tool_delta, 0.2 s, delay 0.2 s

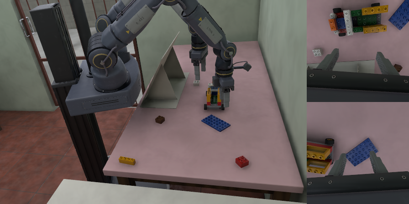R 221 569 925, 0 100 1, 3 1 -100, 53. L 154 517 1110, 0 100 1, -43 1 -90, 86. Base. Camera 1417, -7 50 86, 99 14 0

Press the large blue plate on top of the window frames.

R497619520500500481500 L566599515499501537500 B500500500
